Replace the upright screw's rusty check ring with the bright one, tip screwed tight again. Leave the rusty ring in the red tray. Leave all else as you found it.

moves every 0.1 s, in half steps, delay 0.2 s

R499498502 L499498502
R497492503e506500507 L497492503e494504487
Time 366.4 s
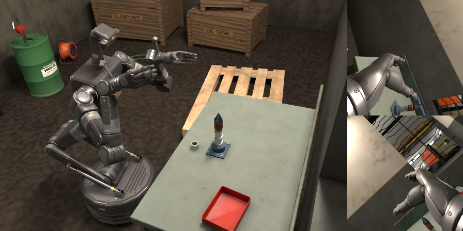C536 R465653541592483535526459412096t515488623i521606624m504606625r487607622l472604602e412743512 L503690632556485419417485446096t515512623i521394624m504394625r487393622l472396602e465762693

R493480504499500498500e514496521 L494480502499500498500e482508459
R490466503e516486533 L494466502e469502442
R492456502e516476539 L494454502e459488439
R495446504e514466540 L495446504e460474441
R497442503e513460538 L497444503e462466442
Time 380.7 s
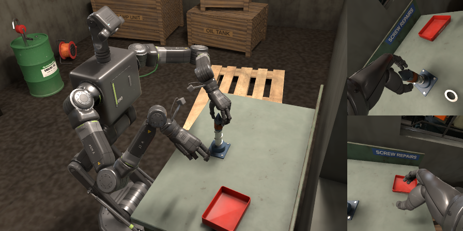C536 R509708470530591528569500427065t515507624i523587626m506587625r490540566l479539560e426721453 L536722535500600501448499585052t515487624i523419626m507420625r490460566l478461560e519686633

L500496500498594501500
L500496500500596500500
L497496499500600500500
L496498499498602501500
L496498499497604499500
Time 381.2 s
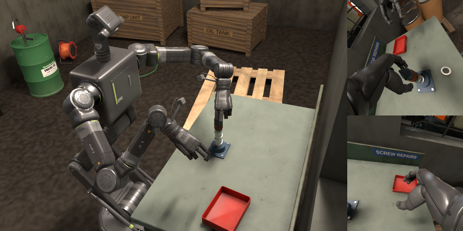C536 R509709470530591528569500427065t515507624i523587626m506587625r490540566l479539560e426721453 L536722535499600501531499595052t515487624i523419626m507420625r490460566l478461560e521687628

L496498501499602498500
L498496501499602498500
L498498501500602500500e506472400
L496498499502602499500e504450405
L498498501501602497500e500428414
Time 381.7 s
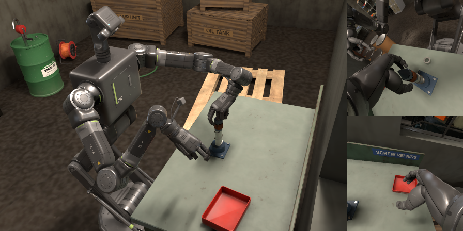C536 R509709470530591528569500427065t515507624i523587626m506587625r490540566l479539560e426721453 L536722535499600499595501531052t515487624i523419626m507420625r490460566l478461560e524684604

L498496501501596497500e494424422
L501496502499582498500e491436438
L499496503500552500500
L499498503500520500500e497484482
hold
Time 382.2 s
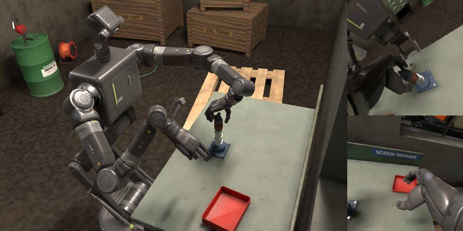C536 R509709469530591528569500427065t515507624i523587626m506587625r490540566l479539560e426721453 L536722535500600500590500457052t515487624i523419626m507420625r490460566l478461560e522669588

hold
Lt500497500i500502500m500502500
Lt500495500i500505500m500505500
L499498503t500495500i500505500m500505500
Lt500496500i500505500m500505500
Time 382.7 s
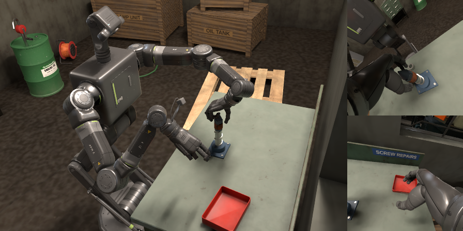C536 R509709470530591528569500427065t515507624i523587626m506587625r490540566l479539560e426721453 L536722535500600500590500456048t515485624i523422626m507422625r490460566l478461560e522668587

Lt500496500i500506500m500505500
Li500506500m500505500
Lt500497500i500506500m499500500
Lt500496500i500501499
hold
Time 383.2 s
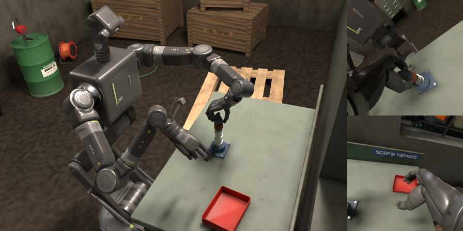C536 R509708470530591528569500427065t515507624i523587626m506587625r490540566l479539560e426721453 L536722535500600500590500456036t515479624i524429626m506427626r490460566l478461560e522668587

Li500504499m500503499
Lt501486496i499511498m500510497r500500497l501500498
Lt502475492i498516496m500515495
L498498501500496500500t503471490i498515496m500516495r500500497l501500497
L498496501500476500500i498515496r500500497l501500497e502488512
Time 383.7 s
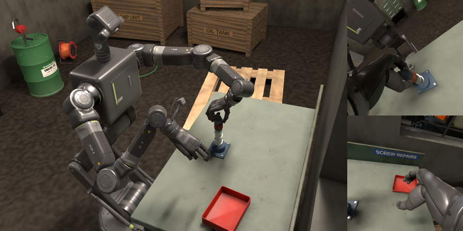C536 R509709470530591528569500427065t515507624i523587626m506587625r490540566l479539560e426721453 L536722535500600500590500456031t515476624i524432625m506428625r490460564l479461558e522668587

L499496503500448500500r500500497
L497496503500420500500t504468488i497517495m500515495r500500497l501500498e512496559
L496496501497400499500t508465486i496519494m500516494r500500497l500500498
L496496499497390499500t512461483i495519493m499519492l500500498
L497496499498386501500i495520493r500499497l500500498
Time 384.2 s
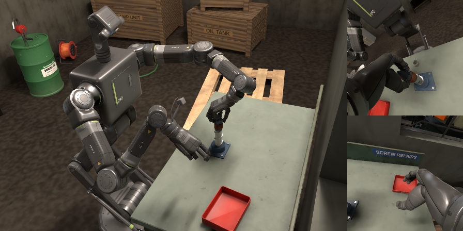C536 R509708470530591528569500427065t515507624i523587626m506587625r490540566l479539560e426721453 L536722535500600501600500507027t509474623i526434625m506430625r490460560l479461555e524667599

L499496498500386500500m500518493l500499498e494492609
L500496500500386500500t507464485i496520493m501515494
L500496500499392498500t506461483i496523492m501516494r499499499l500499499e484476589
Re502500499 L500496500497402499500l500499499e482464569
L500498500499410498500r500499499
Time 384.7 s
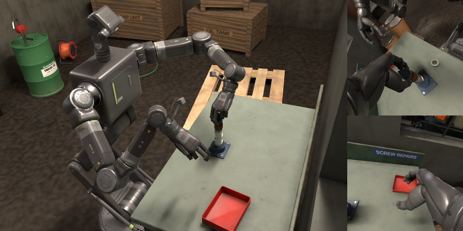C536 R509709470530591528569500427065t515507624i523587626m506587625r490540566l479539560e426721453 L536722535500600501547499588028t516475624i524432625m505431624r490459557l479460552e523665626

L502498499500422500500t504465485i496521492m500514494r500499499l500499499
L502498499500428500500t504466486i496521493r500498499
L502498499500432500500t503470489i496519494m500512496
L502498499500432500500t503465486i496521493m500513495e496480501
L502498499502432499500t504461483i496523492m500515494e505512494
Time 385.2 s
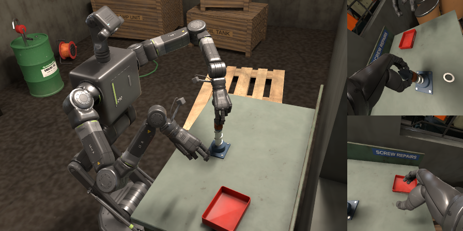C536 R509708470530591528569500427065t515507624i523587626m506587625r490540566l479539560e426721453 L535722535499600500477500597028t517475624i525432625m505431624r490457556l478458551e519654633

L502498499501430497500i496523491
L504498501501420497500t504463484i496522492m501515494
L504498501502408499500
L504498501502398499500t504461483i496524492m501515494e515490422
L504496501502390499500
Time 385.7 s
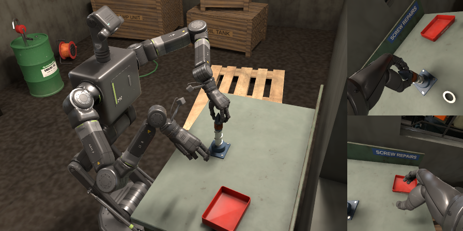C536 R509708470530591528569500427065t515507624i523587626m506587625r490540566l479539560e426721453 L535721535499600500421499561028t517475624i524432625m505432624r490457556l478458551e521655628

L505496503502388499500t503461482e509490395
L505498503502386499500
L506496505504386499500
L504498505504386499500e489490399
R501498504 L502498506503384501500e475456401
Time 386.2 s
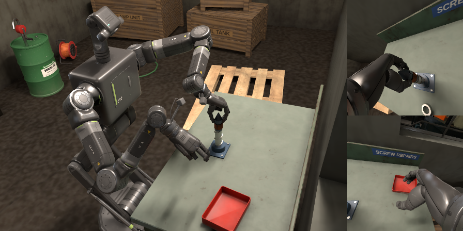C536 R509709469530591528569500427065t515507624i523587626m506587625r490540566l479539560e427721453 L535721534500600499406499466028t516476624i524433625m505432624r490457556l478458551e523655603

L502496508503386501500e471454413
L502496508503398501500e478484431
L500496506502416499500
L500496506502444499500
L500496506501474502500
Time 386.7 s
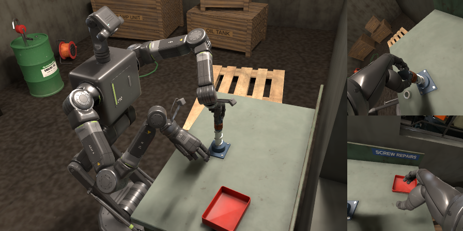C536 R509709469530591528569500427065t515507624i523587626m506587625r490540566l479539560e427721453 L536721534501600499471500404028t514476624i524434625m505432625r490457556l478458551e518649583

hold
L498496507501498502500
hold
Lt507460483i497521492m501513495
Lt503480495i498510497m501507498
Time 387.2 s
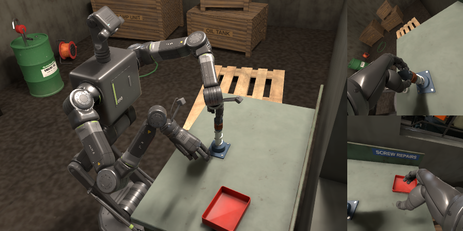C536 R509709469530591528569500427065t515507624i523587626m506587625r490540566l479539560e427721453 L536721534501600499482500402028t514476624i524434625m505432625r490457556l478458551e518650582

L498496507501502502500t500501500i499500500m500501500
L500498506501504502500i500499500m500499500
Lt500501500i500498500m500498500
L497498505503506501500t500500499i500497500m500497500
L497498505503510501500t500501499i499495500m500495500
L499498504501526502500t501507499i499489500m501488500r500501502l500501501
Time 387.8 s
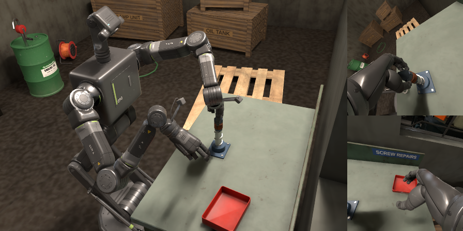C536 R509709470530591528569500427065t515507624i523587626m506587625r490540566l479539560e426721453 L536721535501600500479500402033t514480624i524432625m504431625r490457556l478458551e518650583

L499498503501548502500t501507500i499490500m502488500r500502506l501502505
L497496503500574500500t501505501i500494500m502495501r500501504l500501504
L497496503500596500500t501500501i500499500m501501501r500503504l500501503e502466547
L499498503500608500500m500503500r500502504l501502503
L498498501500614500500t500498500
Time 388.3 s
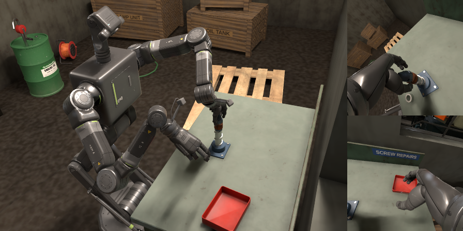C536 R509709470530591528569500427065t515507624i523587626m506587625r490540566l479539560e426721453 L536721535500600500433500426051t515487624i523421625m506420626r490459561l478460555e519646589

L498498501498614501500l501501502e507488588
L499498503500612500500t500499500r500499502l500500501
L499498504500612500500l500499501e499502605
L499498503500614500500
L499498503498604501500l500499501e491512591
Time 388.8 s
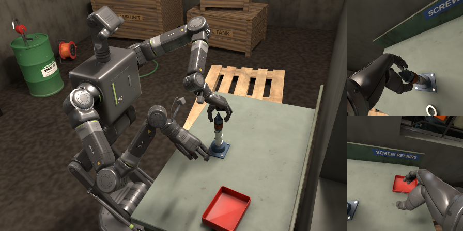C536 R509709470530591528569500427065t515507624i523587626m506587625r490540566l479539560e426721453 L536721535500600500402500521048t515485624i523422625m506422625r490460565l479462558e520643613

L499498503498594501500e487502567
L501498502501584502500
L500498500500574500500e492496528
L502496499498564501500
L502496499498560501500e505532522
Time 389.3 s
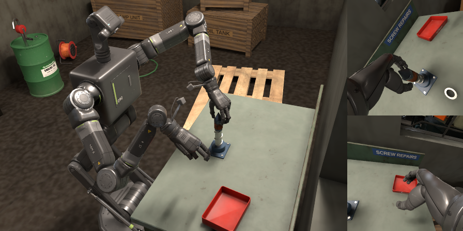C536 R509709470530591528569500427065t515507624i523587626m506587625r490540566l479539560e426721453 L536721535500600501449499586048t515485624i523422625m506422625r490460566l478461559e518643629

L500498500500560500500e513570523
L498500501500566500500e516588518
Re502498499 L499500503500572500500e516592503
L498496501497576499500e515588487
L498498501499590498500e517582459
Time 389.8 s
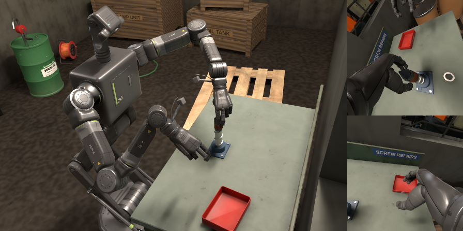C536 R509709470530591528569500427065t515507624i523587626m506587625r490540566l479539560e427721453 L536721535499600501505499600048t515485624i523422625m506422625r490460566l478461559e521660632

L498498501500606500500
L497498499500612500500
L497496497500616500500
L497498499500616500500e507492382
L497498499499616498500
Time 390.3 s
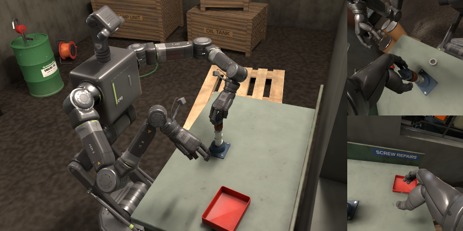C536 R509709470530591528569500427065t515507624i523587626m506587625r490540566l479539560e426721453 L536721535500600500583500556048t515484624i523422625m506422625r490460566l478461559e525673614

L498496501501616497500e490480388
L498496501501616497500e483466398
L498496501501614497500e479448412
L501494502501614496500e479444427
L501494502501598496500
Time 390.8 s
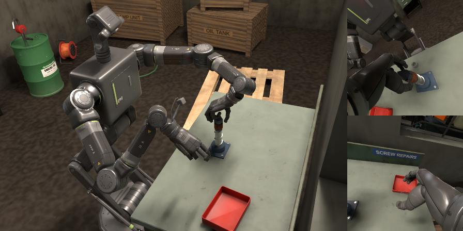C536 R509709470530591528569500427065t515507624i523587626m506587625r490540566l479539560e426721453 L535722535499600499590501456048t515484624i523422625m506422625r490460566l478461559e522666588

L501496504501576497500e488472474
L501498504502544499500
hold
hold
hold
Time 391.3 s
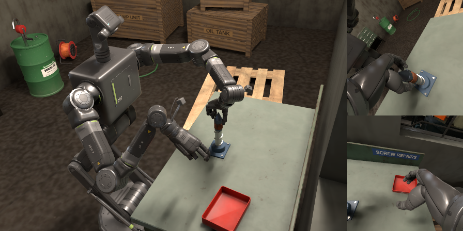C536 R509709470530591528569500427065t515507624i523587626m506587625r490540566l479539560e426721453 L536721535500600500552500414048t515484624i523422625m506422625r490460566l478461559e520660581

Lt500498500i500502500m500502500
Lt500495500i500505500m500505500
hold
Lt500496500i500505500m500505500
Lt500496500i500505500m500505500
Lt500496500i500505500m500505500
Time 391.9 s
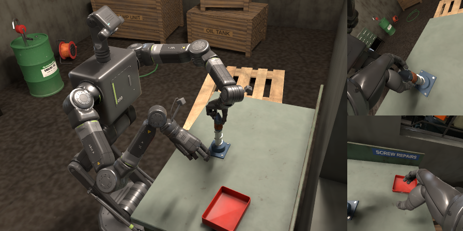C536 R509709470530591528569500427065t515507624i523587626m506587625r490540566l479539560e426721453 L536721535500600500552500415038t515480624i523427625m506427625r490460566l478461559e520660581

Lt500496500i500505500m500505500
Lt500496500i501500500m500499500
Lt500497499i500502499m500501499
Lt501489497i499506498m500505498r500500498l501500499
Lt501482495i499511497m500510497r500500497l501500497
Lt501480494i499512497m500511496r500500497
L498498501500498500500r500500497l501500497
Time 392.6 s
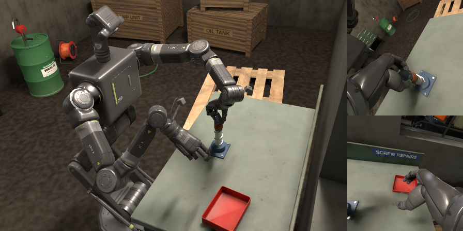C536 R509709470530591528569500427065t515507624i523587626m506587625r490540566l479539560e426721453 L536721535500600500552500415029t515475624i524431625m506431625r490460564l479461558e520660581

L498498501500476500500m499510497r500500497
L496496501499448498500t502481495r500500497l500500498
L498496501497422499500i498512497r500500497l500500498e510510524
L498498501498404501500
L498498501498396501500r500499498l500499498e517510560
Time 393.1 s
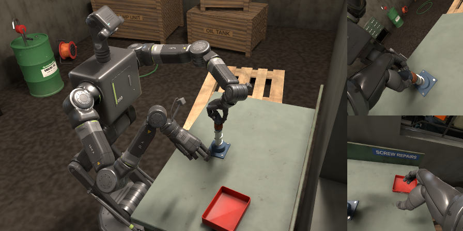C536 R509709470530591528569500427065t515507624i523587626m506587625r490540566l479539560e426721453 L536721535500600500578500437028t516474624i524431625m506431625r490460560l479461554e521662584

L498498501500392500500
L500498500500392500500e515498588
L500498500500394500500r499499499l500499499
L500498500499394498500e503484602
L502498499499392498500
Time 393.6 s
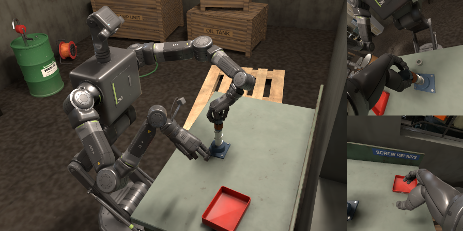C536 R509709470530591528569500427065t515507624i523587626m506587625r490540566l479539560e427721453 L535721535500600501596500527028t516474624i524431625m506431625r490459557l479459552e525663604

Re498498501 L502498499497390499500t500481495r500499499l500499499e487474600
L503498501497392499500
L503498501499400498500e478452570
L503498501499410498500
L503498501499420498500
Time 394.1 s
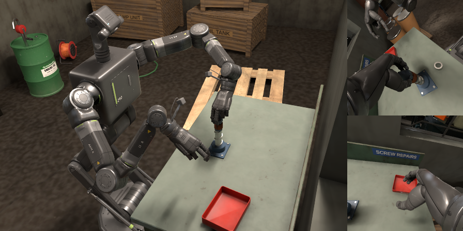C536 R509709470530591528569500427065t515507624i523587626m506587625r490540566l479539560e426721453 L535721535499600501533500594028t516474624i524431625m506432625r490458556l478458551e521655627

L503498501499438496500e479428498
L503498501501450497500
L503498503501454497500
L503498503501456497500
L504498505501458497500e472428452
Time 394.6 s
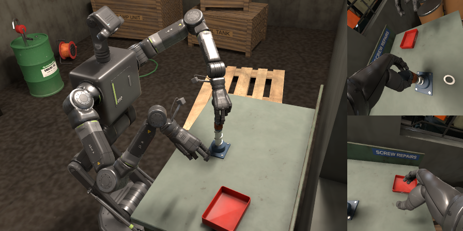C536 R509708470530591528569500427065t515507624i523587626m506587625r490540566l479539560e426721453 L535721534499600500477500597028t516475624i524431625m506432625r490458556l478458551e516636626

L504498505501460497500e485464473
L502498506501458497500e501500496
L504498505501458497500e512524511
L504498505501458497500e516534512
L504498505501446497500e521544508
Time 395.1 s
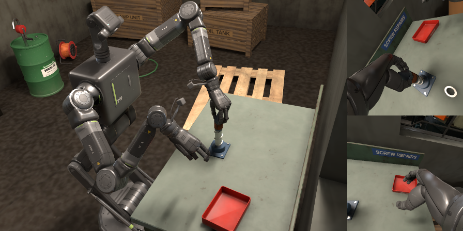C536 R509709469530591528569500427065t515507624i523587626m506587625r490540566l479539560e426721453 L535721534499600500443500582028t516475624i524431625m506432625r490458556l478458551e514630620

L504498505501422497500e530562489
L504498505502402499500
L502498506502394499500
L502498506501392497500t499480494i499511497m500509497r500499499
L500498506501392497500
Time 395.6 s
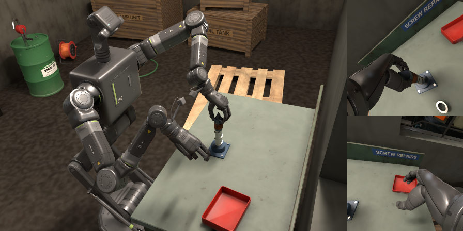C536 R509709470530591528569500427065t515507624i523587626m506587625r490540566l479539560e426721453 L536721534499600499403499523028t516475624i524432625m506432625r490458556l478458551e519639613

L500498506502392499500e496508407
L500498506502392499500
L498498507502394499500e488510420
L497498505502394499500
L497498505500402500500e493524444
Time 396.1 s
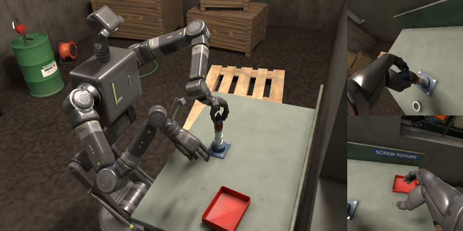C536 R509709469530591528569500427065t515507624i523587626m506587625r490540566l479539560e426721453 L536721534500600499427500432028t515475624i524432625m507432625r490457555l478458551e518642590

L497498505500418500500
L497498503500440500500
L497498503500470500500
hold
hold
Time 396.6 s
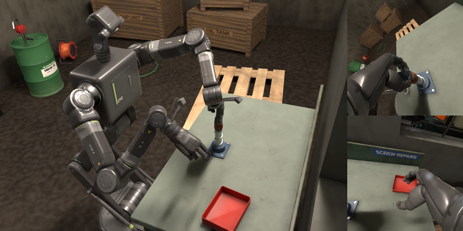C536 R509709470530591528569500427065t515507624i523587626m506587625r490540566l479539560e426721453 L536721535500600500483500401028t515475624i524432625m507432625r490457555l478458551e517647581

L497498503500504500500t501483495i499508498m499507497
Lt500494499i500503500m500503499
L497498503500506500500t500501500i500499500m500499500
L497498503498506501500i500499500m500499500
L498498501498510501500t499501500i500498500m500498500
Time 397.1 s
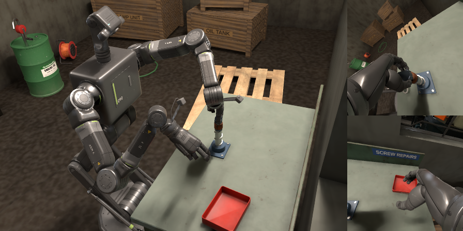C536 R509709470530591528569500427065t515507624i523587626m506587625r490540566l479539560e426721453 L536721535500600500482501402030t516477624i524431625m507432625r490457555l478458551e517647581

L498498501500516500500t499502500i500498500m500498500
L501498502500536500500t499505500i500495500m500494500r500500501l500500501
L501498502500558500500t500507500i500493500m500493500r500502504l500502504e500480521
L501498502500584500500t500505500m499494500r500503505l500501503
L499498503498604501500r500502506l500501504e502466554
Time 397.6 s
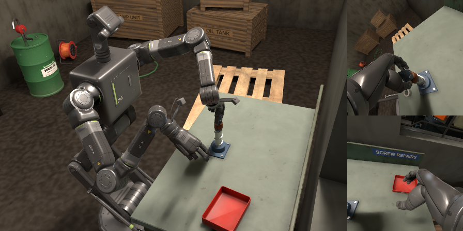C536 R509709469530591528569500427065t515507624i523587626m506587625r490540566l479539560e426721453 L536721535500600500457500410042t515482624i524425625m507425625r490458557l478459552e517645584

L499498504498612501500i499499500
L499496504500612500500l501502504
L499498503500614500500r500500502e506486592
L499498503498612501500r500500502l501501503
L499498503498614501500r500500502e500504607
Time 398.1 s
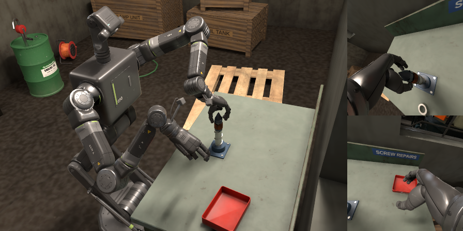C536 R509708470530591528569500427065t515507624i523587626m506587625r490540566l479539560e426721453 L536721535500600500401500487047t515485624i523422625m506422625r490460563l478461558e518638603

L499498503500612500500r500500502
L499498503499600498500
L501498502498586501500e490500555
L500498500499578503500
L500496500498568501500
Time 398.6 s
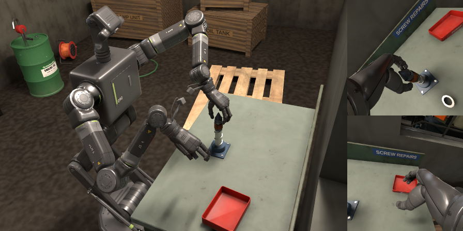C536 R509708470530591528569500427065t515507624i523587626m506587625r490540566l479539560e426721453 L535721535500600501432499573047t515485624i523422625m506422625r490460566l479461559e517640625

L500498500498562501500e503524522
L500498500499558498500e510550526
L500498500499560498500e517578526
L501498502500566500500e519594519
Re501500502 L499498503500574500500e518598503
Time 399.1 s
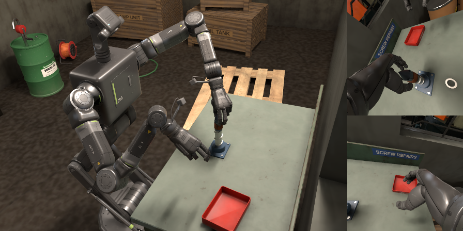C536 R509709470530591528569500427065t515507624i523587626m506587625r490540566l479539560e426721453 L536721535500600500482500598047t515485624i523422625m506422625r490460566l479461559e519649631

L498498501500578500500e517592482
L498498501500592500500
L497498499500608500500
L497498497497614499500
L497498499498616501500
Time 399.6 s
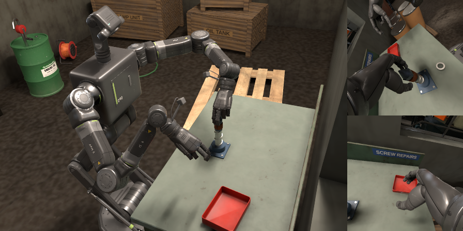C536 R509708470530591528569500427065t515507624i523587626m506587625r490540566l479539560e426721453 L536721535500600501557500582047t515485624i523422625m506422625r490460566l479461559e524669624

L496498501500616500500e505494383
L496498501501616497500
L498496501501614496500e491482390
L498496501501616497500e483472398
L500496500501616497500e478454410
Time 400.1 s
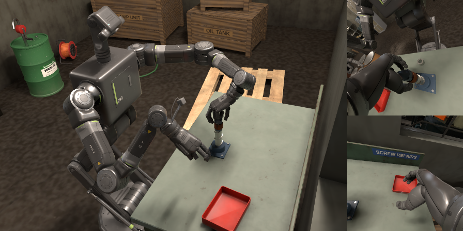C536 R509709470530591528569500427065t515507624i523587626m506587625r490540566l479539560e426721453 L536721535499600499600501493047t515485624i523422625m506422625r490460566l479461559e524669596

L501496502503610495500e480452429
L501496502503594495500e483462453
L501496502501572497500
L501496504500540500500
hold
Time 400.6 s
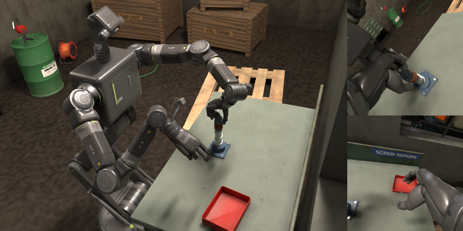C536 R509709469530591528569500427065t515507624i523587626m506587625r490540566l479539560e427721453 L536721535500600500557500418047t515485624i523422625m506422625r490460566l479461559e520660581

hold
hold
Lt500496500i500503500m500503500
Lt500495500i500505500m500505500
Lt500495500m500505500
Lt500495500i500505500m500505500
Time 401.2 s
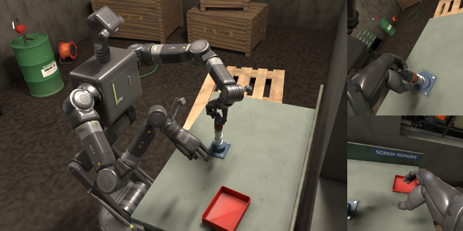C536 R509709470530591528569500427065t515507624i523587626m506587625r490540566l479539560e427721453 L536721535500600500552500414042t515482625i523425625m506425625r490460566l479461559e520660581

Lt500496500i500505500m500505500
Lt500501500i500505500m501500500
Lt500499500i500501500m500501500
Lt501490498i500503499m500505498r500500499l500500499
Lt501482496i499506498m499509497r500500497l501500497
Lt501484496
L499498503500494500500t501484497i499506499m500509498r500500497l501499497
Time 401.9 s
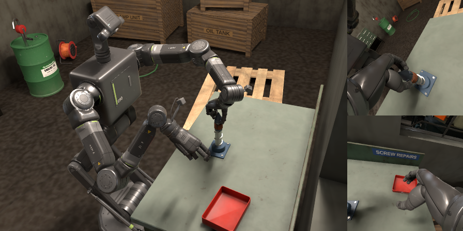C536 R509709470530591528569500427065t515507624i523587626m506587625r490540566l479539560e427721453 L536721535500600500552500415033t515478624i524431625m506428625r490460565l479461559e520660581

L497498503500470500500r500500497l501500497e501500502
L497498503500442500500t501484496m500510497r500500497l500500498
L499500503499418498500t502482496i499506499r500500497l500500498
L499500503500402500500m500510497r500500497l500500498e514512544
L499498503500396500500t502480495i499507498m500511497l500499498
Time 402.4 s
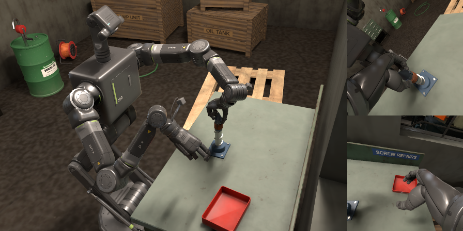C536 R509708470530591528569500427065t515507624i523587626m506587625r490540566l479539560e426721453 L536721535500600500574500433032t515477624i524432625m506429625r490460560l479461554e521661584

L499498503500394500500t501479494i499508498m500512496r500499498
L499500503497394499500l500499499e516498591
L499498503497394499500l500499499
L499498503500392500500r499499499e500484607
L498498501500394500500
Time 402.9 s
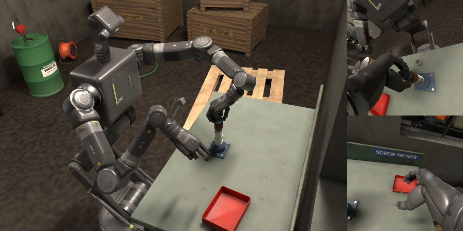C536 R509708470530591528569500427065t515507624i523587626m506587625r490540566l479539560e427721453 L536721535500600501598499522030t515476624i524432625m506429625r491459557l479460552e525661605

L500498500500392500500e486472595
L500498500497394499500t503480495i498509498m501510497r500498499l500499499
L500498500497402499500e478452563
L499498498497410499500
L499498498500424500500t503481495i497510497
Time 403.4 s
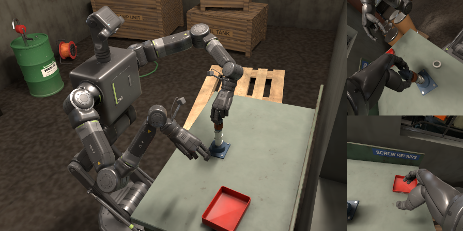C536 R509708470530591528569500427065t515507624i523587626m506587625r490540566l479539560e426721453 L536721535500600501538500592029t515475624i525431625m506430625r490458556l478458551e521653627

L499498498500440500500e479430494
L501498497500452500500
L501498497500456500500e475420460
L502498499500458500500e471418448
L500498500500458500500e476438455
